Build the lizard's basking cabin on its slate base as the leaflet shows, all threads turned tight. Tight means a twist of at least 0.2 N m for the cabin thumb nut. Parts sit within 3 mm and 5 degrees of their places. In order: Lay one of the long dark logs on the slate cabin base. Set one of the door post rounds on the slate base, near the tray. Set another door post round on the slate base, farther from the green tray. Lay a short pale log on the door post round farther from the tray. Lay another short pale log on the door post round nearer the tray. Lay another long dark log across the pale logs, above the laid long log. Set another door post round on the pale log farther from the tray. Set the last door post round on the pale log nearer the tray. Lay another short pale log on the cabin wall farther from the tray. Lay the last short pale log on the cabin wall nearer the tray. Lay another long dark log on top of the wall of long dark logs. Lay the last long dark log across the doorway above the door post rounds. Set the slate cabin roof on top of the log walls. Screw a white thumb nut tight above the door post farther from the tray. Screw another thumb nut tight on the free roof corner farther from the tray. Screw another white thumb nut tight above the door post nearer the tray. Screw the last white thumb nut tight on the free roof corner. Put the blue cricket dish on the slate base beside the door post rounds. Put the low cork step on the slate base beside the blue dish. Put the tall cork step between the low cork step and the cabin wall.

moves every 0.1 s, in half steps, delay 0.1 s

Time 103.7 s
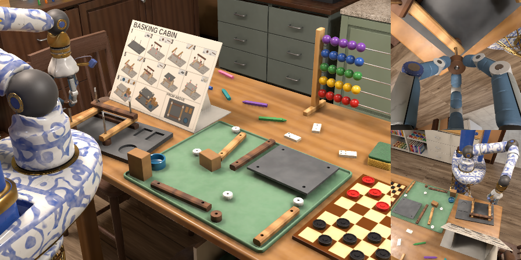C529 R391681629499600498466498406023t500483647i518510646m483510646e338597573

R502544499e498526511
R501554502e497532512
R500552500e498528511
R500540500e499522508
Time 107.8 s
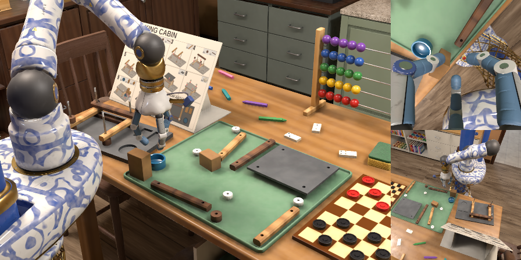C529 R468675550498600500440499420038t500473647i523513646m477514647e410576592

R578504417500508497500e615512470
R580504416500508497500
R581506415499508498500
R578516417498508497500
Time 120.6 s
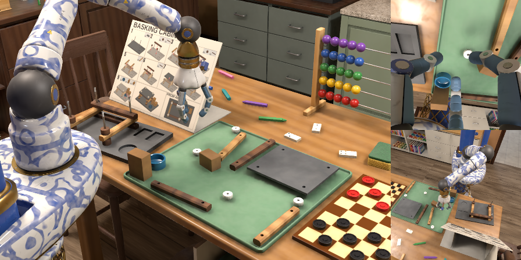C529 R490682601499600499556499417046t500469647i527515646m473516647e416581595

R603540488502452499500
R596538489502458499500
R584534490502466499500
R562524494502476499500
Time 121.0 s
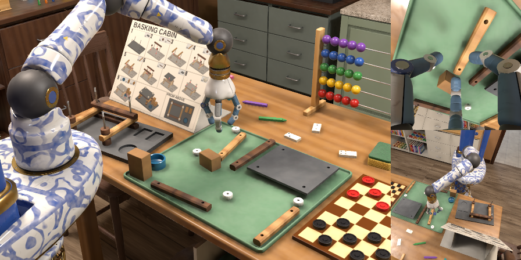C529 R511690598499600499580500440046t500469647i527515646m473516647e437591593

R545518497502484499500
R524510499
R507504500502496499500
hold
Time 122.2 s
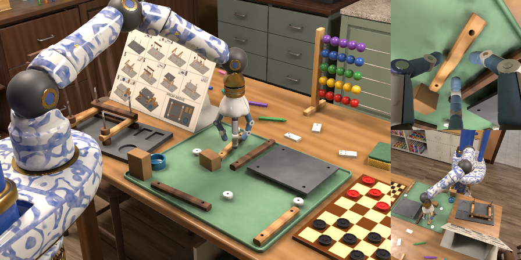C529 R519704598499600500586500448046t500469647i527515646m473516647e448602591

R500514500
hold
R500500500
Rt500503500i498499500m503498500
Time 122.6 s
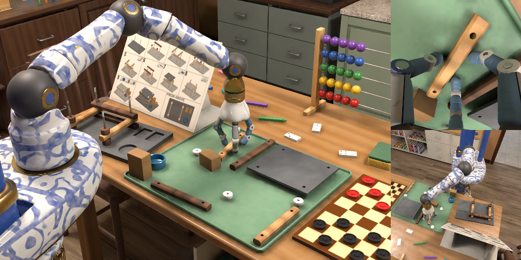C529 R519707598500600500586500448046t500469647i527515646m473516647e449605591

Rt500505500i496498500m505497500
Rt500505500
Rt500505500i496498500m505497500
Rt500505500i496498500m505497500
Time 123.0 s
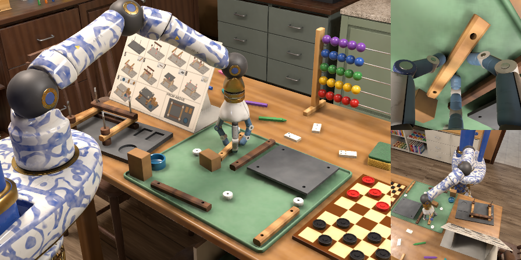C529 R519707598500600500586500448037t500474647i524513646m478513647e449605591

Rt500505500i496498500m505497500
Rt500500499i496498500m501499499
Rt500500499i496498500
Ri496497500
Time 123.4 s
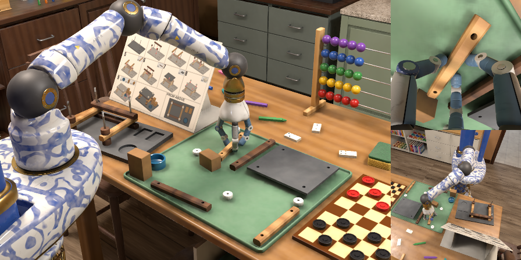C529 R519707598500600500586500448031t500475647i519512647m481512647e449605591

Ri496497500m499500500
Rt500501500i495497500
Ri495496500
Rt500501500i495496499
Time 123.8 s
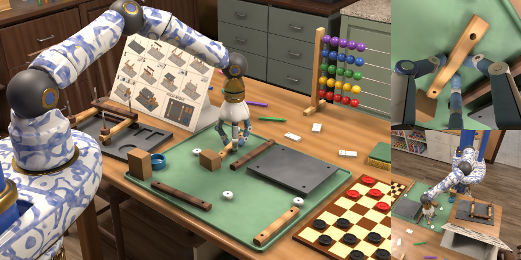C529 R519707598500600500586500448029t500475647i516511647m480512646e449605591

Ri494495499
Rt500504499i496496498m502499499
Rt500507497i493495496m506496497
Rt500509497i493494495m508495497
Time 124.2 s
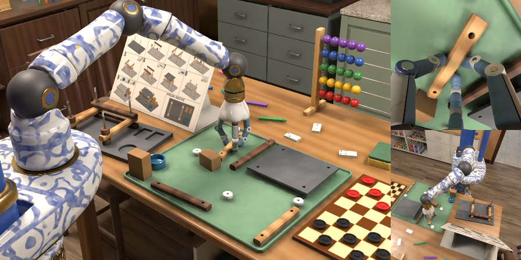C529 R519707598500600500586500448026t500475647i513509648m481511646e449605591

Rm506496498
Ri497493497m503497499
Ri498493498m501497499
hold
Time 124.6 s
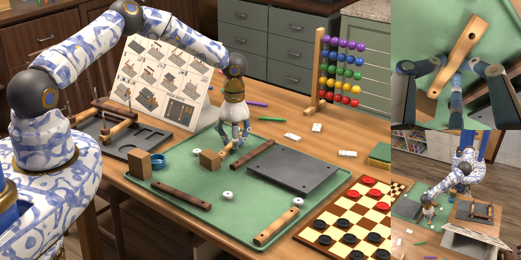C529 R519707598500600500586500448021t500476647i510509646m485510645e449605591

R500496500
R500482500i498492498m500496500
R500466500
R496446501
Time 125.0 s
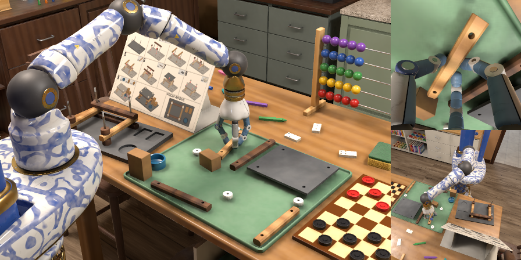C529 R519705598500600500586500448021t500475647i510509646m485510645e448604591

R488430504
R468416514500502500500i499492498m500496499
R445416520
R420430530e421440511
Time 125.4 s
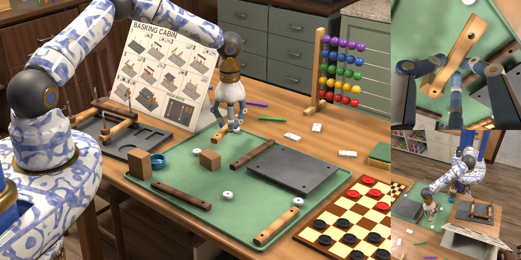C529 R515690600500600500585500448021t500475647i511508646m485509645e443594591

R405450536500502503500e414450511
R397468542e413458510
R394478541500502503500i499493498m499496499e413462507
R391482541500502503500e412466503
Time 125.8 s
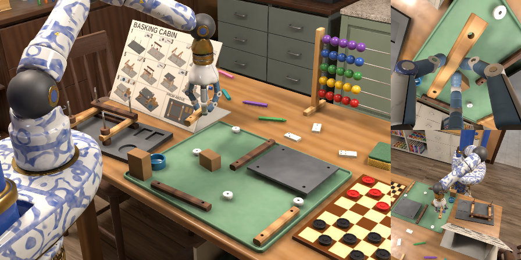C529 R495680607500600501585501447021t500475647i511508646m485509645e426583593

R391482541e416470497
R391482541500502503500e417474492
R393484540500502503500
R394484541500502503500
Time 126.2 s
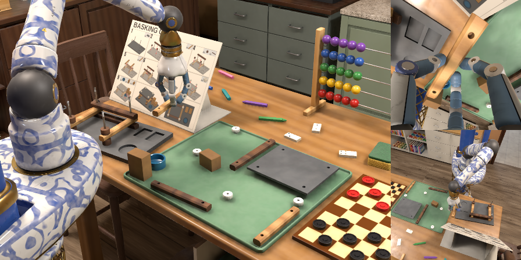C529 R472676615499600501584501446021t500475647i511508646m485509645e407576592

R394482541500502503500
R393482540500502503500
R393484540500502503500e430490480
R394484541e432494478
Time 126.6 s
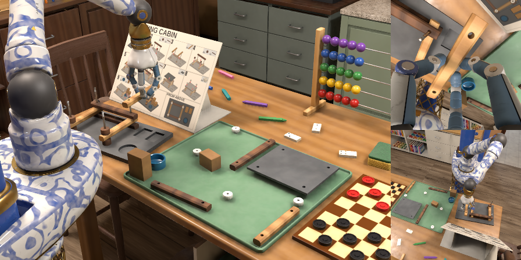C529 R450673624498600501583502444021t500475647i511508646m485509645e391571587

R394482541500502503500e436494478
R394482541e441496477
R392484543502502503500e445498476
R394488541e448502476
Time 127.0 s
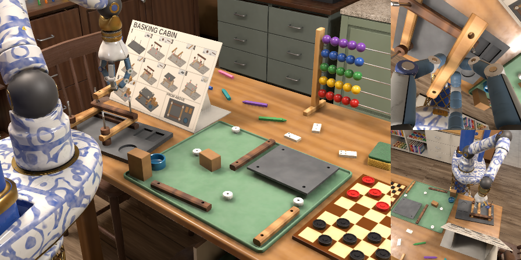C529 R427669632498600501582503443021t500475647i511508646m485509645e377570583

R395490540e451508481
R405504536
R421518528500502503500
R453530517
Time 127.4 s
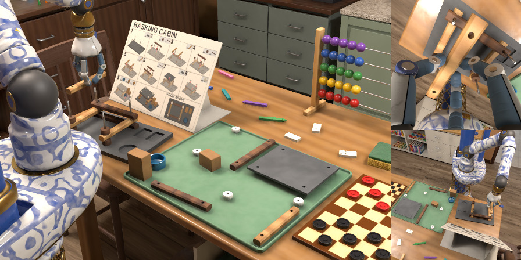C529 R404670641497600502582504442021t500475647i511508646m485509645e365572579

R480536507
R498524501
hold
hold
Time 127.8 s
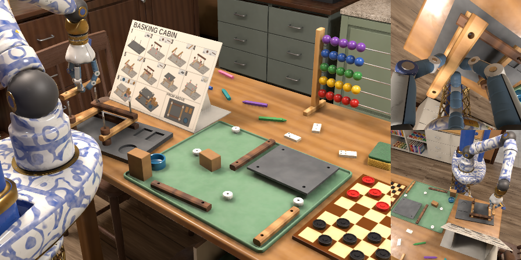C529 R402675642496600502581504442021t500475647i511508646m485509645e364575580

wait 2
R502506499501500502500
R502512499
R502512499501502502500
R502508499
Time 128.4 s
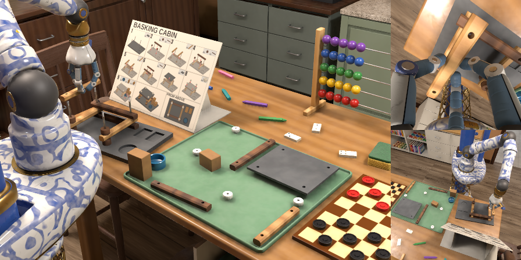C529 R402676642495600502581505442021t500475647i511508646m485509645e365575581

R502508499
R500508500
R500508500
R500508500
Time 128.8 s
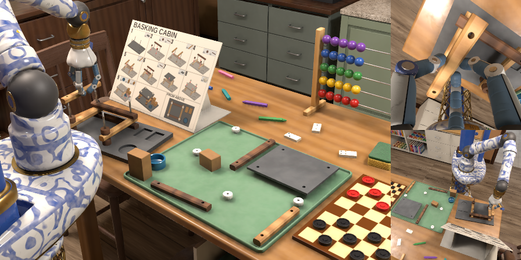C529 R402678642495600503581506442021t500475647i511508646m485509645e365575582

hold
hold
hold
R502504499
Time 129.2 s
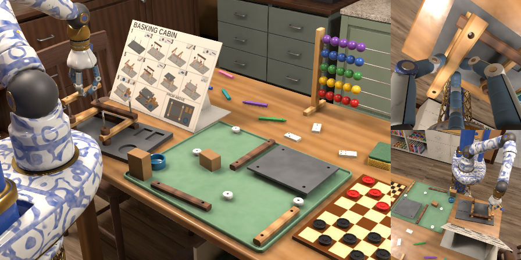C529 R402679642495600503581506442021t500475647i511508646m485509645e365576582

R500510500
R500510500
R500508500
R500508500
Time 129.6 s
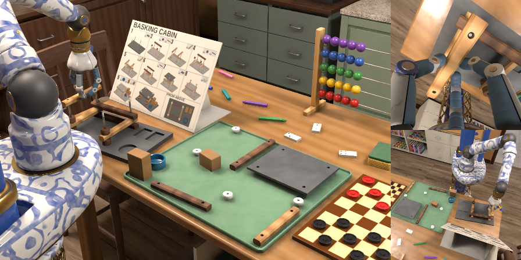C529 R402681642495600503581506442021t500475647i511508646m485509645e365577583

R500508500
R500506500
hold
hold
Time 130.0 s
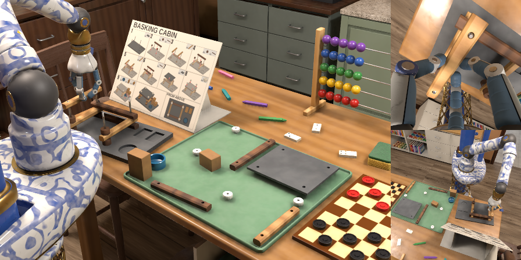C529 R402682642495600503581506442021t500475647i511508646m485509645e365577583

hold
R500512500
R500528500e494518512
R502536499
R502534499
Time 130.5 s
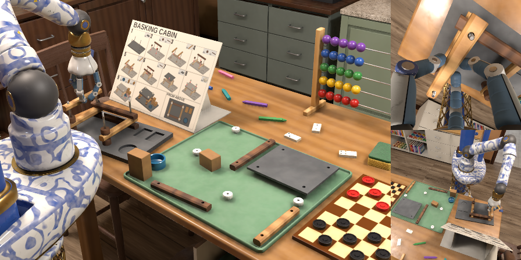C529 R402685642495600503581506442021t500475647i511508646m485509645e365579585

R502524499
R500516500t500507497i499496499m499497500
R499508498t500502499i500498500m500499500
Rt500499500i501500500m499500500
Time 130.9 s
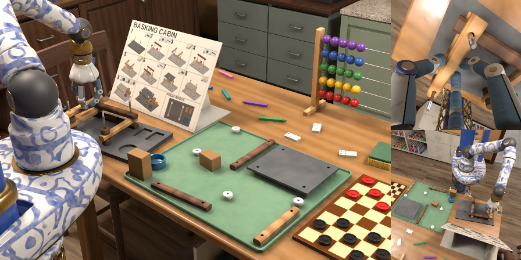C529 R402691642495600503581506442022t500475647i511508646m485509645e365582587

Rt500499500i501501500m499501500
Rt500499500i502501500m498501500
Rt500498500i503501500m497501500
Rt500495499i508503500m494503500
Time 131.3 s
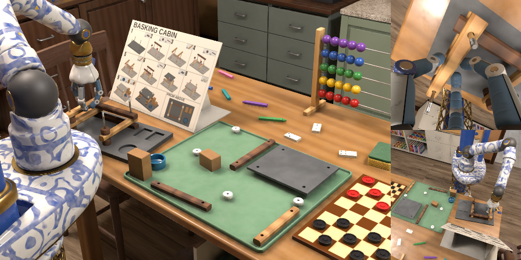C529 R402691641495600503581506442025t500472647i512510646m484510645e365582587

Rt500494499i513506500m492504501
Rt500498499
Rt500502500m496503501
Ri504501500m498502501
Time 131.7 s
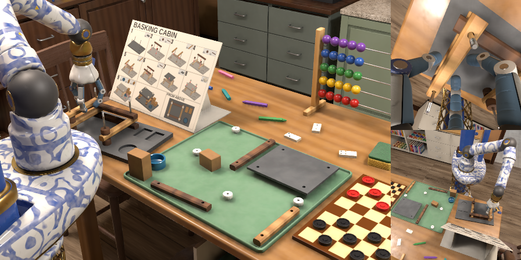C529 R402691641495600503581506442042t500468646i523515646m476514646e365582587

Rm498501501
hold
hold
R500482500
R500460500t500503500i498499500m502499500
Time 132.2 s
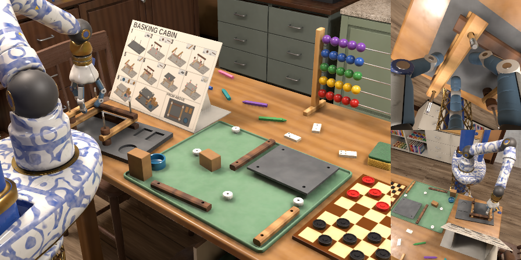C529 R402691641495600503581506442044t500470647i526515646m474515647e365582587

R505436496t500503499m503498499
R513424488499500498500t500506498i493496498m508496497
R534426465t500501500i500500501m501500500e508456464
R554438442t500503499i497498499m503498499e518454464
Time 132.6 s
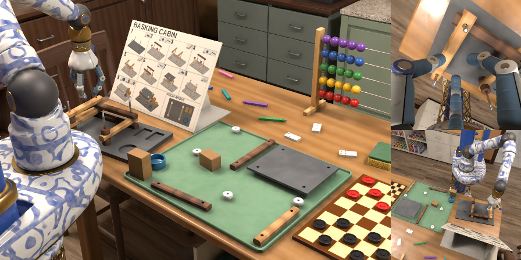C529 R404677640495600503581506442034t500475645i522513645m479512645e365575582

R571464428497502500500t500498501i501501501m497501501e529458471
R578486420m498501501e536464481
R581504418497502500500e537472490
R581510418499502498500e540478497
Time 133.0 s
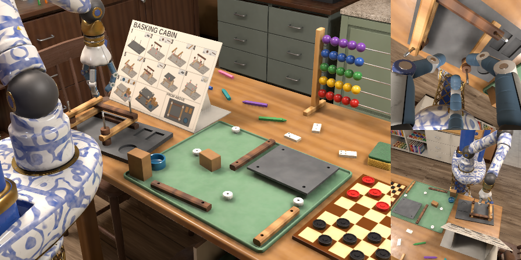C529 R419671625495600503580505441037t500474646i523513646m477513646e371566575

R582514416499502498500i501500500e544482499
R582514416499502498500
R581512418499502498500
R579512419498502497500
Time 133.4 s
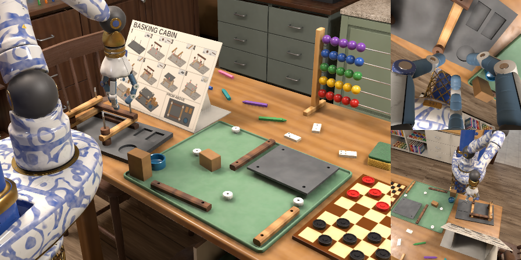C529 R436674607496600503580505440038t500473646i523513646m477513646e381562575

R581512418498504497500
R581512418e560500513
R581512418
R579514419499502498500
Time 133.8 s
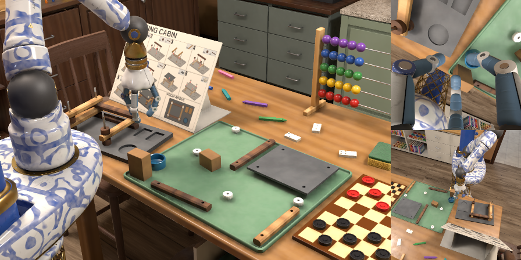C529 R453676590497600502578504438038t500473646i524514646m477513646e394560576

R581514418498504497500
R581512418
R579512419
R579512419499502498500e580520503
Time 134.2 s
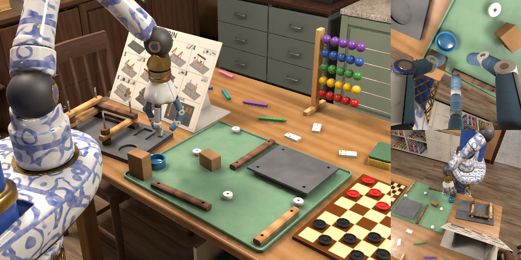C529 R470679573497600502577503437038t500473646i524513646m477513646e410561577

R581512418499504498500
R579512419498504497500
R580512416
R579512419499502498500
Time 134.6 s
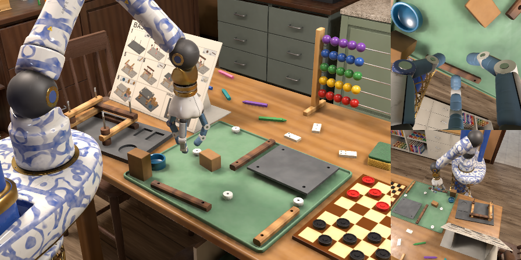C529 R489682553498600501576502435038t500473646i524513646m477513646e433567575

R581512418499502498500
R579512419499502498500e578538474
R579512419498502497500e577542470
R581514418499502496500e575542464
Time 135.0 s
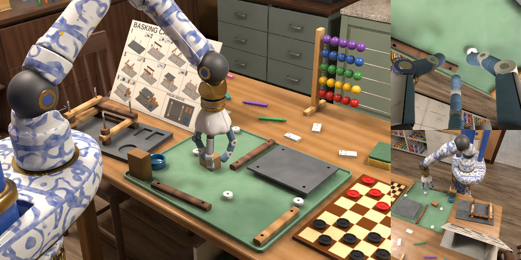C529 R504685538498600501575502434038t500473646i524513646m477513646e447573571

R579512419500502497500
R581512418499504498500
R581512418
R579512419499502496500
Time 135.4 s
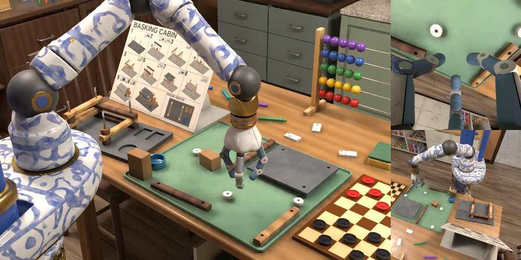C529 R521688521498600500574502432038t500473646i524513646m477513646e463582562

R572510426
R565510437
R550508450
R537504465e521530472
